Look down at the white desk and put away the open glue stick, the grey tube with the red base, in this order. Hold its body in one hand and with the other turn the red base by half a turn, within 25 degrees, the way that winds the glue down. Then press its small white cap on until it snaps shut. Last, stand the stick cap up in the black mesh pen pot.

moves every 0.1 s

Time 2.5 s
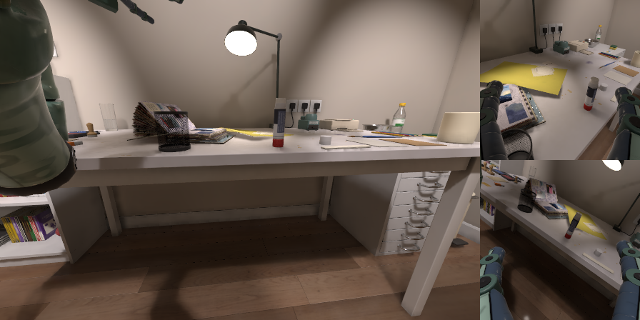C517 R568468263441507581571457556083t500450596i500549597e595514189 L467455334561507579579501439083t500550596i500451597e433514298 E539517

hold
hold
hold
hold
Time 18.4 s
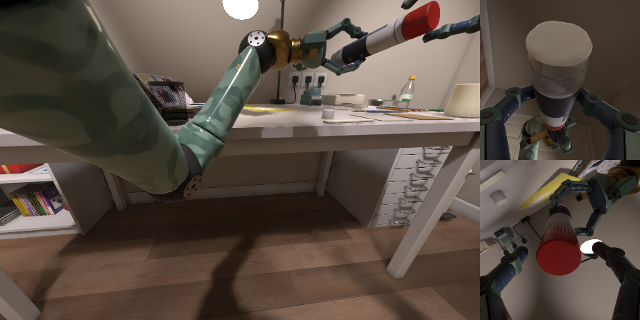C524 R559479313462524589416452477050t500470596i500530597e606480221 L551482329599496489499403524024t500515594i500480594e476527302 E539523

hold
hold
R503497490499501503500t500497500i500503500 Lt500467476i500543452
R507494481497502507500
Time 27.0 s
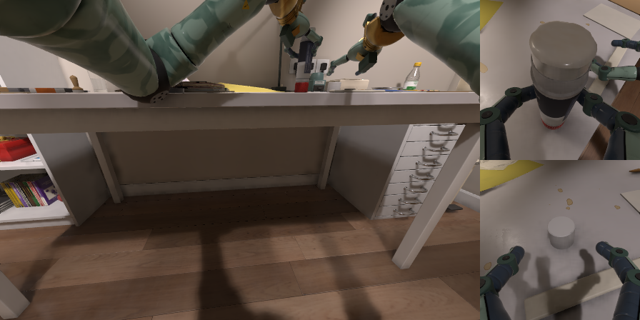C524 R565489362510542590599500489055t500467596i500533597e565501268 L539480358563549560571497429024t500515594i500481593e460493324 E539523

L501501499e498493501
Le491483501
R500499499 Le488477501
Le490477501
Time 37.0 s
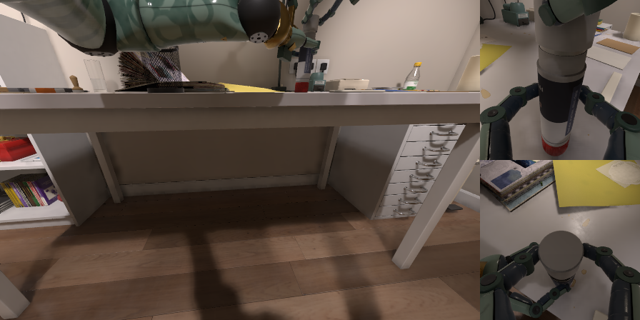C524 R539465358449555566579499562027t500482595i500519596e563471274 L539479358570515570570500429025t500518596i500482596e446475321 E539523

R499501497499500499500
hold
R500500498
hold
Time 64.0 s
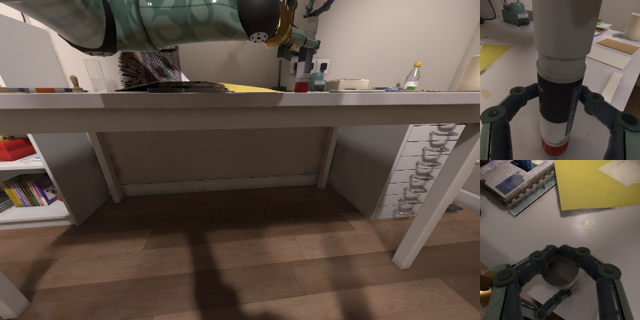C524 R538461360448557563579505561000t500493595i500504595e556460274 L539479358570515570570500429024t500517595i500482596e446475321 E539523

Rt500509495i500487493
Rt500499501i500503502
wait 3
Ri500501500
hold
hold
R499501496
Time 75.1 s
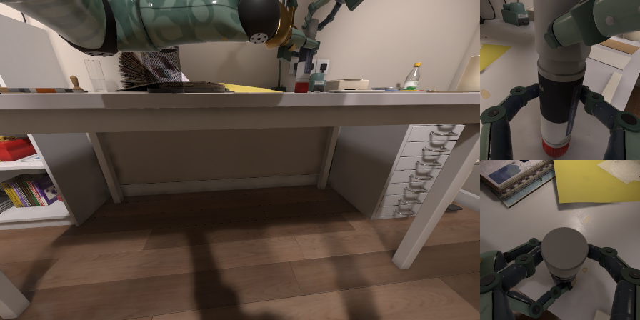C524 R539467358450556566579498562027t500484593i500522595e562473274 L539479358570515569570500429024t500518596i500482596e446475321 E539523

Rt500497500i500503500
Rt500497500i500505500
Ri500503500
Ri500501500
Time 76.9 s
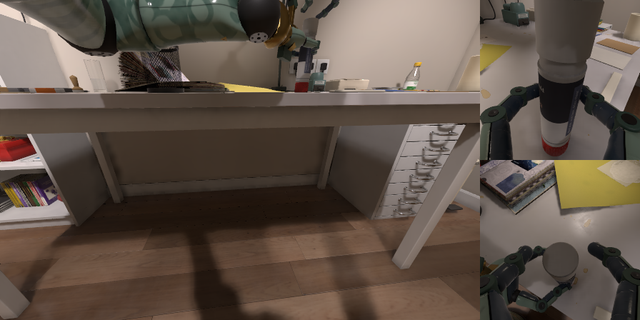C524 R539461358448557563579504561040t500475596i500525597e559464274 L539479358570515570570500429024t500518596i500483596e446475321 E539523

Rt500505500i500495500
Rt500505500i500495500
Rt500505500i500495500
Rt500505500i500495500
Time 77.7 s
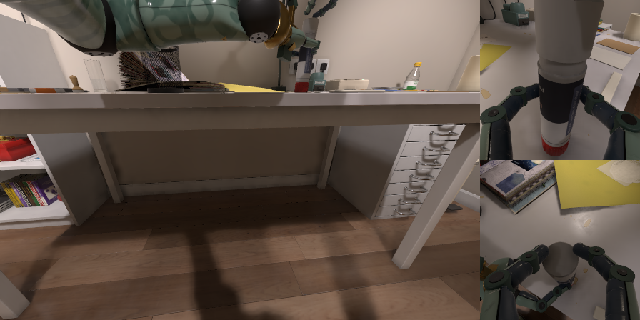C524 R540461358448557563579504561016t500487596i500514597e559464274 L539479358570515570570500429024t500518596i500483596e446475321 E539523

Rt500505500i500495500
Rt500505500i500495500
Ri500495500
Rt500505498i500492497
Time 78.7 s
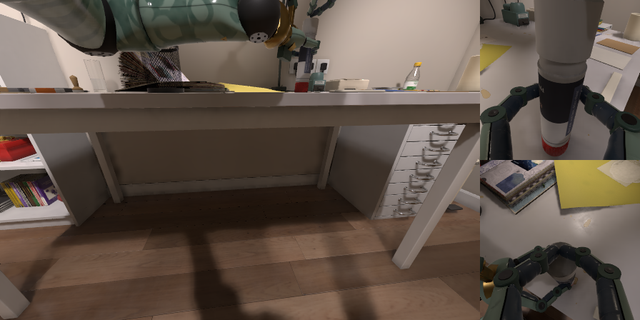C524 R540461358448557563579504561000t500494595i500504595e559464274 L539479358570515570570500429024t500518596i500483596e446475321 E539523

Rt500498501
R500501497t500500501i500501501
R500504497
R501507498
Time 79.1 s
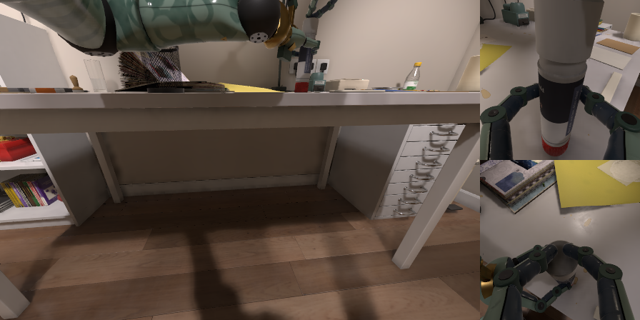C524 R540462358448557563579504561003t500493596i500507597e559465274 L539479358570515570570500429024t500518596i500483596e446475321 E539523

R501508499
R501508499
R501511500
R501512500
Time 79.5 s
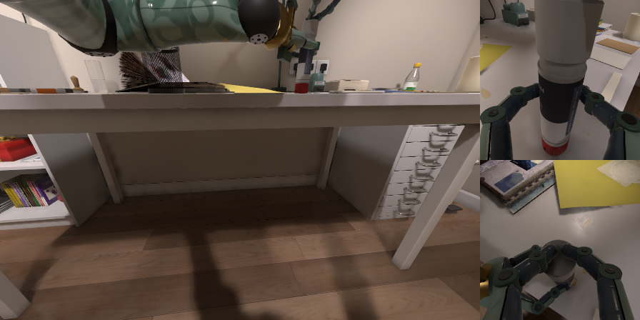C523 R540463359448556564579503562002t500492596i500506596e560467274 L539479358570515570570500429024t500518596i500483596e446476322 E539523

hold
Ri500502501
hold
Rt500501500i500499500
Rt500507497i500489495
Rt500514492i500480488
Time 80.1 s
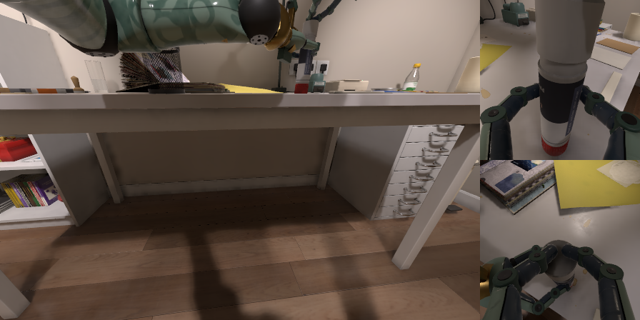C523 R540463359447555564579503562000t500494595i500505595e560467275 L539479358570515570570500429024t500518596i500483596e446476322 E539523

Rt500521486i500471478
Rt500519487i500475479
R502511500t500518489i500476480
Rt500518488i500475479 Lt500471485i500536473
R501512501t500519487i500474477
R501513501
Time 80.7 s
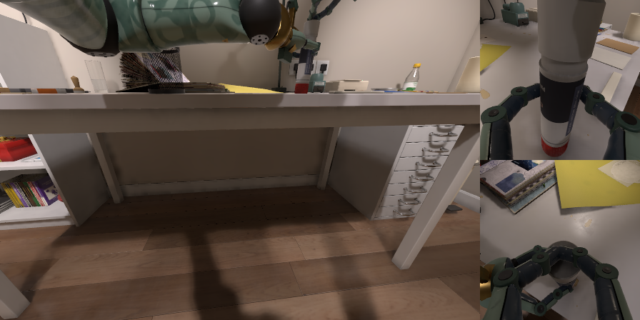C523 R539463359447555564579504562000t500496593i500501594e560467275 L539479359570515570570500429024t500518596i500483596e446476322 E539523

R501514501t500520487i500473476
Rt500520486i500473475
R502514502i500473474
hold
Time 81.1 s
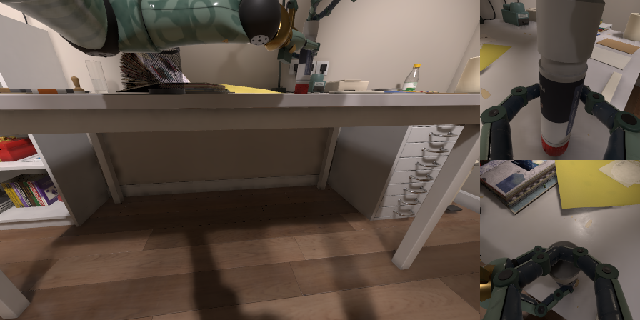C523 R539463359447555564579503562000t500497593i500501593e560467275 L539479359570515570570500429024t500518596i500483596e446476322 E539523

Ri500472474
Rt500521485i500472473
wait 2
R502510500 Lt500484494i500522490
R502506499 Lt500501500i500501500
R502503499 Lt500502500i500498500
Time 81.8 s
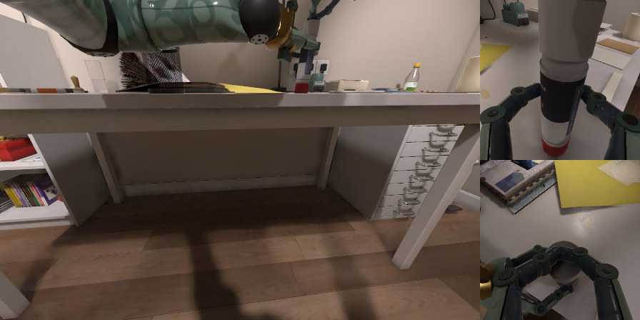C523 R539463359447556564579504562000t500497593i500501594e559466275 L539479359570515570570500429027t500520596i500482596e446476322 E539523

R501501498i500472474 L499497498t500503500i500496500
Rt500520486 L499493498501500499500t500504500i500494500
Rt500519487i500473476 L499489498502500498500t500504500
Rt500517488i500475478 L500483498503500497500
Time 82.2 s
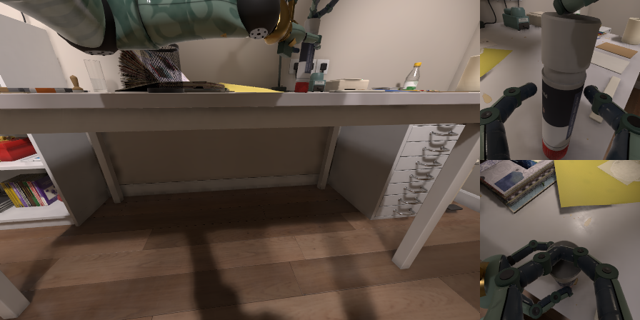C524 R539463359448557564579504561000t500497593i500502594e559466274 L538476358571513570570500429037t500525596i500477596e446475321 E539523

Rt500516490i500476481 L500479498504500496500t500501500i500498501
Rt500515491i500478483 L500481499503500497500
Rt500514492i500479484 L500486499502500498500
Rt500514492i500480485 L500492499
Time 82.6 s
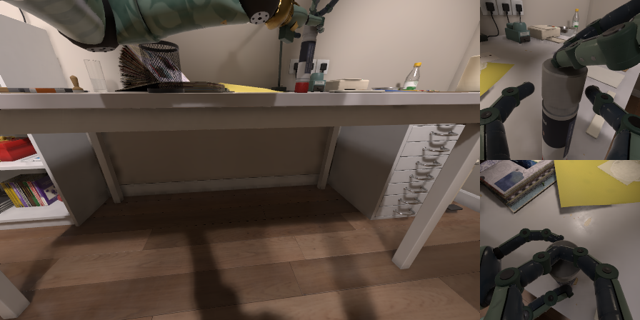C524 R539463359448557564579504561000t500496594i500502594e559466274 L538469358571507570570500429039t500525596i500475597e446474321 E539523

Rt500496503i500505503 L500497499501500499500
hold
hold
hold
R500499498500500500500i500504501 L500499499
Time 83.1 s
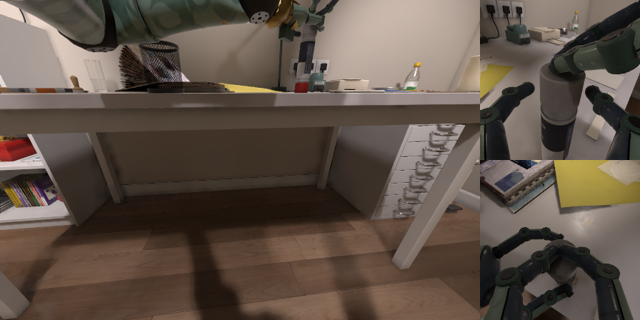C524 R539463359448557564579504561000t500494596i500504596e559466274 L538469358571506570570500429039t500525596i500475597e446474321 E539523

Rt500497501
Ri500504501
Ri500502501
hold
R500500497t500501500 Lt500498500i500503500
L500498498t500495500i500505500
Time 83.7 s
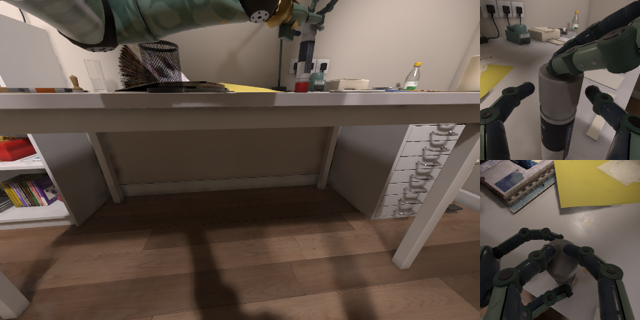C524 R539462359448557564579504561005t500492597i500507597e559466274 L538469358571506570570500429038t500525596i500476597e445474321 E539523

L500497498t500495500i500505500
L500497499t500495500i500505500
Lt500488497i500518494
Lt500472486i500538476
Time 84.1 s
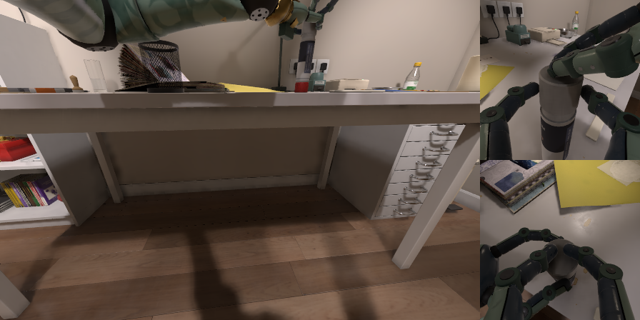C524 R539462359448557564579504561004t500493597i500507597e559466274 L538468358571506570570500429030t500521597i500480597e445474321 E539523

Ri500499500 Lt500463472i500544455
Ri500501500 Lt500465475i500543460
Ri500501500 Lt500466477i500543463
Lt500468480i500542466
hold
Lt500469481i500542467
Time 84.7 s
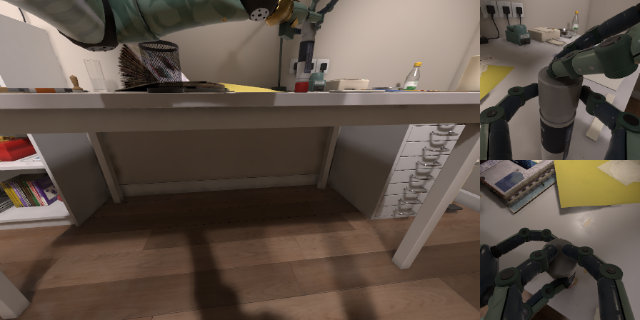C524 R539462359448557564579504561003t500493597i500507596e559466274 L538468358571506570570500429027t500519595i500481596e445474321 E539523

R500502497 Li500542468
R500504496 L500500499i500541468
R501506497 L500501499t500469482i500541469
R501509498 L500502499
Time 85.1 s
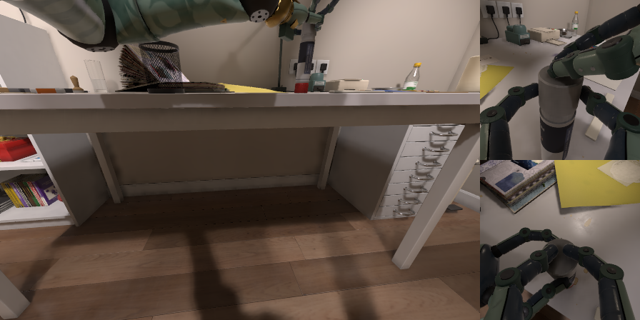C524 R539463358448556564579503562003t500493596i500507596e560467274 L538468358571506570570500429027t500519595i500481596e446474321 E539523

R501511500i500500501 L500503500
R501514501498500499500t500499500
L500504501
hold
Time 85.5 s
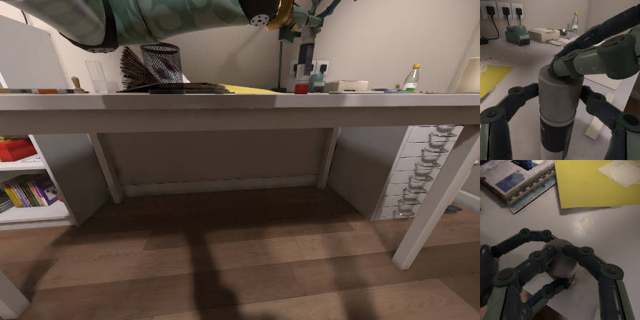C523 R540463359448555565579502562003t500493596i500507596e560468275 L539469358571505570570500429027t500519596i500481596e446474322 E539523

L500503501
Ri500501502
R500514501
hold
Rt500500501
Ri500501503 L500504502
R501514502 L500505503e500506500
L500505504e502510501
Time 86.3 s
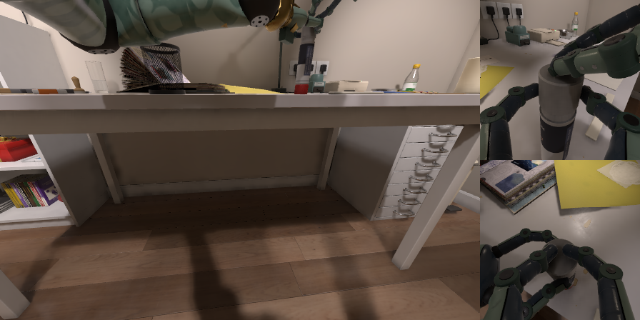C523 R540463359448555565579502562003t500493596i500507597e560468275 L539469359571505570570500429027t500519596i500481596e446476322 E539523

L500506504e502509501
L500507503t500469482i500540471e500507500
L500508503t500468480i500540469e501506500
Lt500467480i500541468e501505500
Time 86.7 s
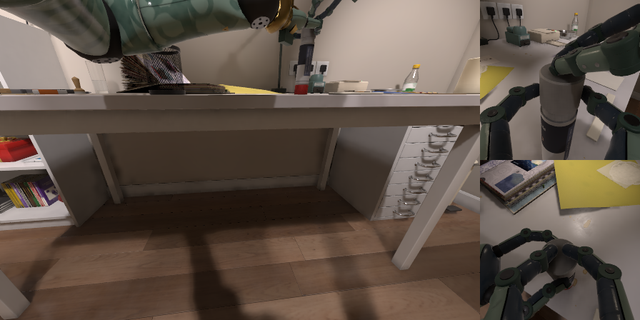C523 R540463359448555565579502562003t500493597i500507597e560467275 L539469359571505570570500429027t500520596i500482596e446478323 E539523

Lt500467479i500541466
hold
hold
L501508503t500465478i500541464
R501515503 L501509503t500465477i500542463e500507500
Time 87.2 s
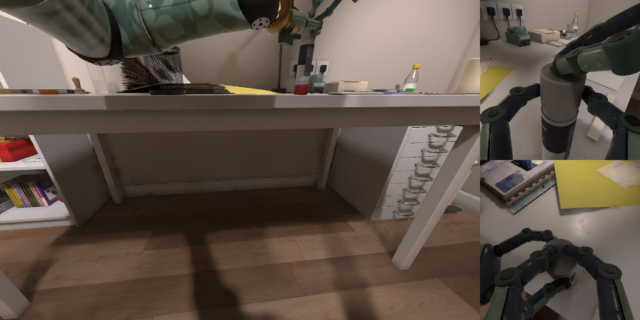C523 R540463359448555565579502562003t500493597i500507597e560467275 L539469359571505570570500429027t500520596i500482595e447479323 E539523

L501510503t500464476i500542462e501510500
Ri500502502 L501511504i500542461e501510500
L501511503t500464475e501507500
L501510503e501506500
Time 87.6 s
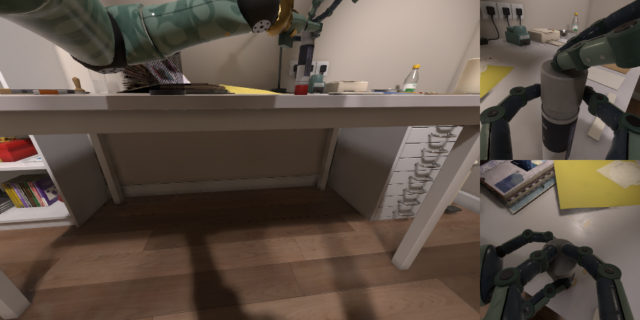C523 R540463359448555565579502562003t500493597i500506597e560467275 L539470359571504570570500429027t500520595i500483595e447482323 E539523

Lt500463473i500542458
Lt500462472i500542456
Lt500462471i500542455
Lt500461471i500542455
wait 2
R500510500t500497499i500506501 L501508502
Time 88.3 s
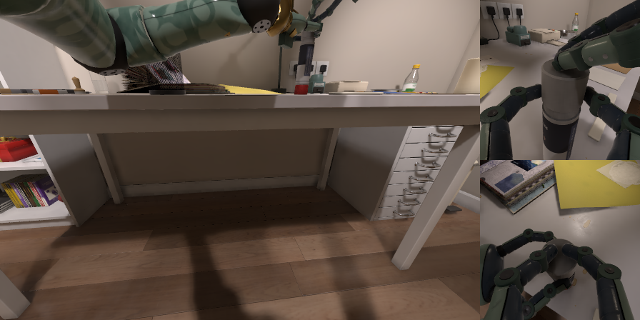C523 R540463359448555565579502562003t500493597i500506597e560467275 L539470360571505570570500429027t500521594i500484594e447482323 E539523

R500504498 L501507501
R500499498t500496500i500506502
R500496497i500505502 L500506500i500541457
R499495497t500500501
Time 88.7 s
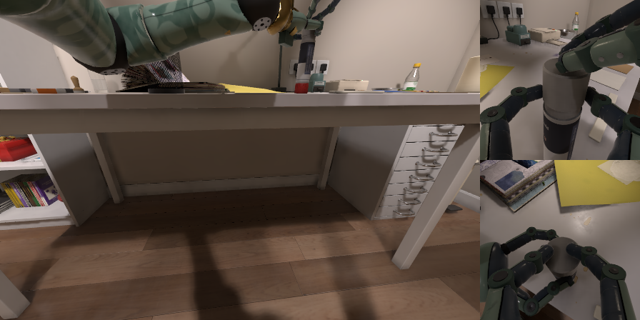C523 R540462358448557563579503562011t500489596i500511598e560466274 L539470360571505570570500429027t500522594i500484594e447482322 E539523

Ri500501500
Ri500498499
Ri500497499
hold
hold
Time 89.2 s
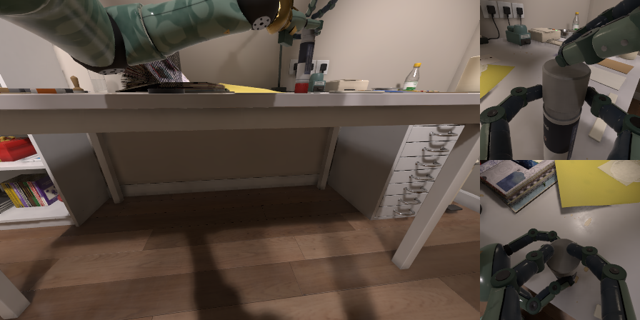C524 R540461358448557563579503562009t500490597i500510597e559465274 L538470359571505570570500429027t500522594i500484594e447482322 E539523

hold
hold
R501501499
hold
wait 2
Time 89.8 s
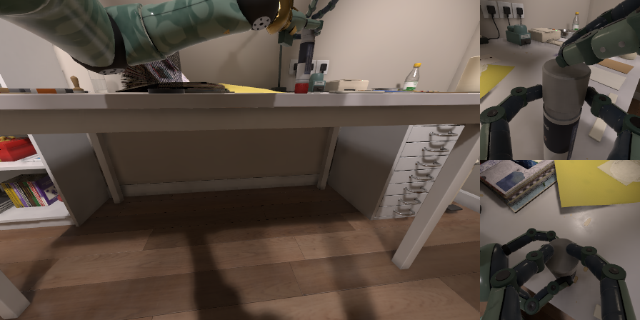C524 R540462358448557563579503562009t500490597i500510597e559465274 L538470359571505570570500429027t500522594i500484594e447482322 E539523

R500509501
R501517503
R501514502
R501514502t500501500
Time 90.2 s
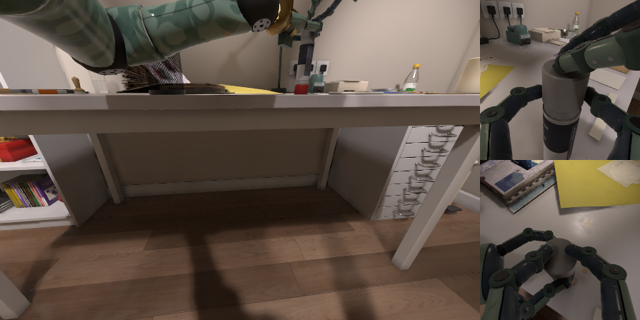C523 R540463359448556564579502562008t500489596i500509596e559467275 L538470360571505570570500429027t500522594i500484594e447482322 E539523

hold
hold
R500505500t500505498i500493498
R500498497t500511495i500485493
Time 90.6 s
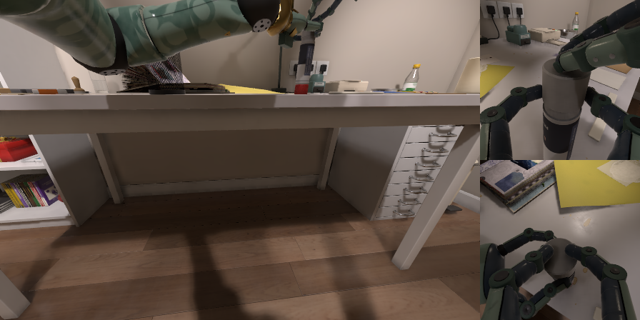C523 R540463359448556564579503562006t500491596i500508596e559466275 L539470360571505570570500429027t500522594i500484594e447482322 E539523

R499495497t500517491i500477486
R499495498t500496502i500504502
R499505500
R500516502
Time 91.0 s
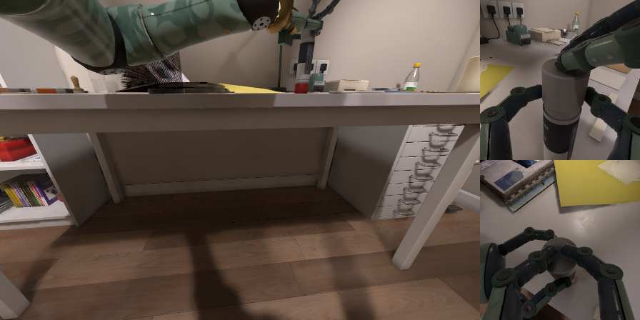C523 R540463359448557564579503562002t500492595i500506595e559466275 L538470359571505570570500429027t500521594i500484594e447482322 E539523

R501514501
R501512501
R501505500i500505502
R501497498t500497502i500506502
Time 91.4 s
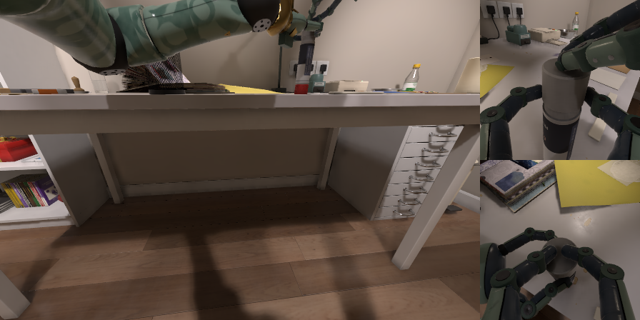C523 R540463359448556564579503562003t500492595i500506595e559467275 L539470360571505570570500429027t500522594i500484594e447482322 E539523

R500494498i500506503
R499495498t500496502i500506503
R499506500t500499500i500501500
R500516502t500501499i500498499
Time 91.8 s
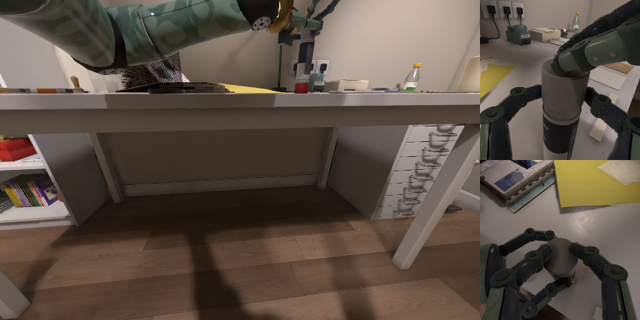C523 R540463359448557564579503562011t500489597i500511597e559466275 L538470359571505570570500429027t500521594i500484594e447482322 E539523

R501515501
R501513501
R501505500t500502500i500498501
R500498497 L501506501
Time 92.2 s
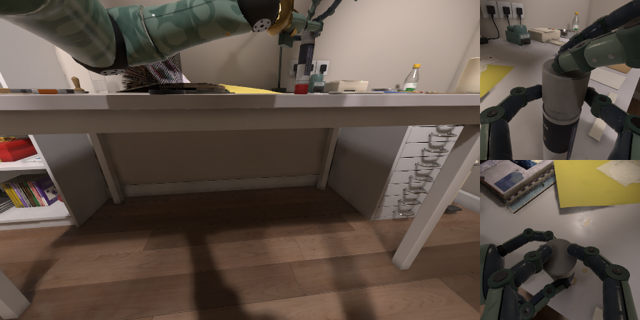C523 R540463359448556564579503562011t500489596i500511596e559466275 L539470360571505570570500429027t500522594i500484594e447482322 E539523

R499495497t500503500
Rt500501500i500496500
R500506500i500499500
R501516502t500499500
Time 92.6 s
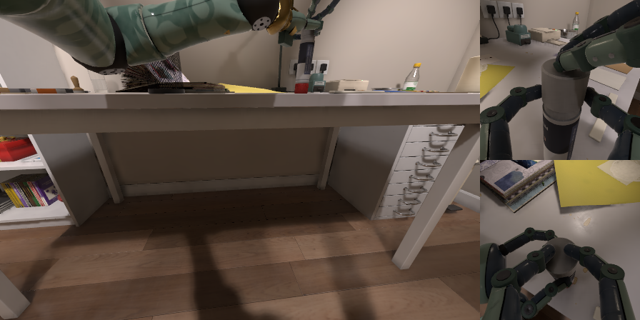C523 R540463359448557564579503562006t500491596i500508596e559466275 L538470360571505570570500429027t500521594i500484594e447482322 E539523

R501514502
R501513501i500502501
R500505500
R500498498
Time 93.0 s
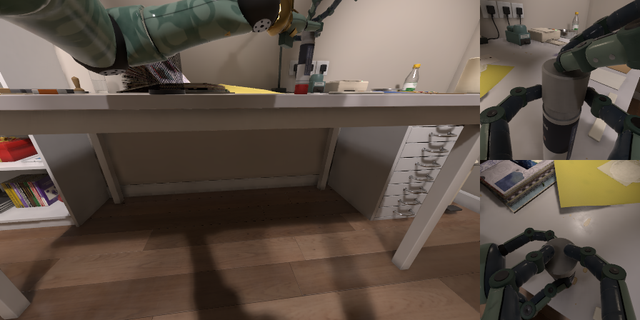C523 R540463359448557564579503562006t500491596i500508596e559466275 L539470360571505570570500429027t500522594i500484594e447482322 E539523

R499495497i500503501
R499496498i500502501
R500505500
R500515502i500499500
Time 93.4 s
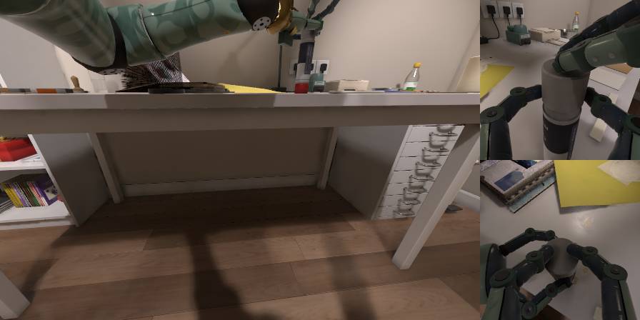C523 R540463359448557564579503562009t500490596i500510596e559466275 L539470359571505570570500429027t500522594i500484594e447482322 E539523

R501515501
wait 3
Rt500501501
Ri500500502
hold
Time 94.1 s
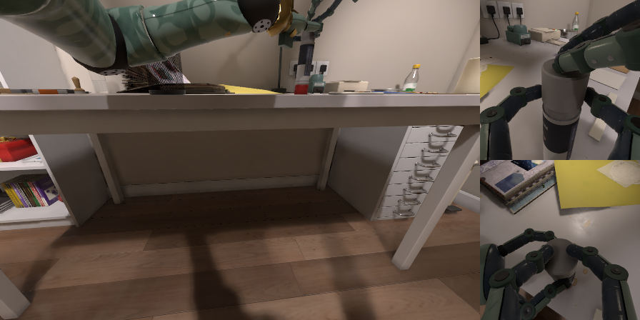C523 R540463359447555565579502562009t500490596i500510596e559467275 L539470360571505570570500429027t500521593i500484594e447482323 E539523

R500513503 L501506500
R499513504 L501507499
L502507499
Lt500462474
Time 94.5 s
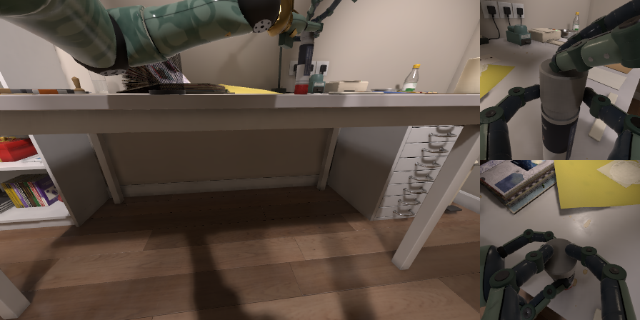C523 R540463359448556565579503562008t500490597i500509596e559466275 L539470360571505570571500429027t500520593i500483594e447482323 E539523

R502513504496500502500 L501507499
R503513504494500504500 L500507499
R503513503t500503500 L499507499
Ri500503503 L499507500i500543456
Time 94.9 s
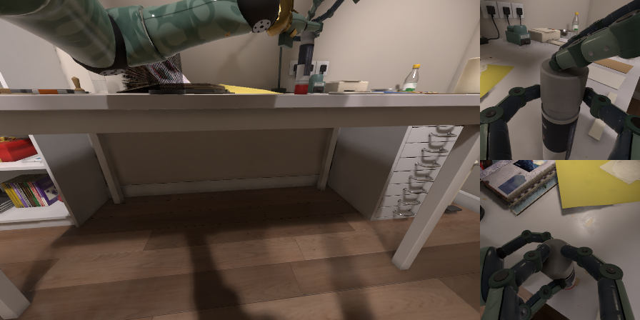C523 R541463360445555562578508562007t500487598i500505595e557461275 L539470359571505570570500429027t500521593i500483594e447482323 E539523

R501512500499501497500t500505499i500505503 L500507502
R499512497501501495500t500506498i500507503
R499513497501500495500t500506498i500507503 L500506503
R499513499500500496500t500505498i500506503
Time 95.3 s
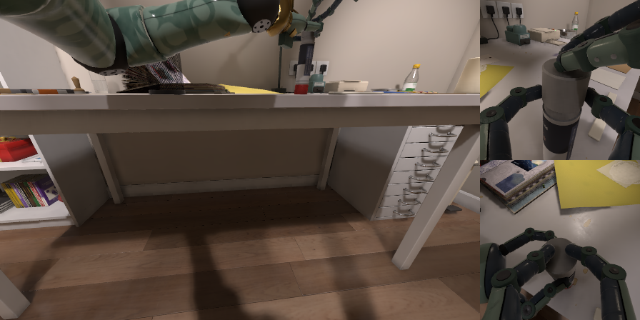C523 R540463359448555565579502562007t500492596i500510597e560468275 L539470360571505570570500429027t500522593i500484593e447482323 E539523

R499513500500501495500 L500507502i500542458
R498513500500501495500e506509500 L501507501
R498513501499500496500t500501500e505505499
R499513502i500501502e501502501
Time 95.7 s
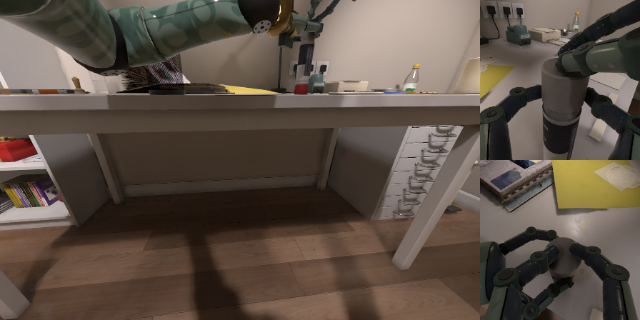C523 R539463359451555567579496561007t500495595i500512597e562470275 L539470360571505570570500429027t500522593i500484593e447482323 E539523

R501512505495500502500t500498501i500500502e495495500 L501506499
R502513507493500505500t500497502i500499502 L501506498
R501513506494500504500t500497502
R500513504496500502500i500501502 Li500543456
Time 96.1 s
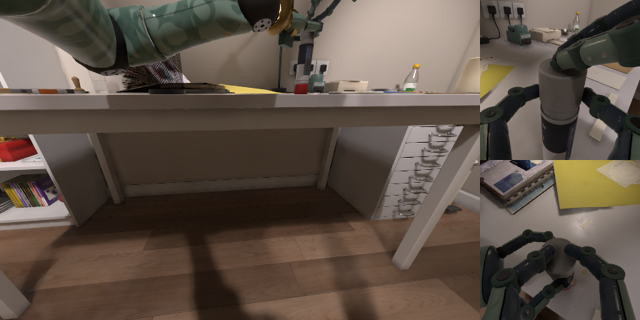C523 R540463360448556565579503561006t500491596i500508596e560465275 L539470360571505571571500429027t500520593i500482594e447482323 E539523

R500513502t500499501 L501507499t500463475i500543454
R500513500498500499500i500504502 L501507500
R500513500
hold
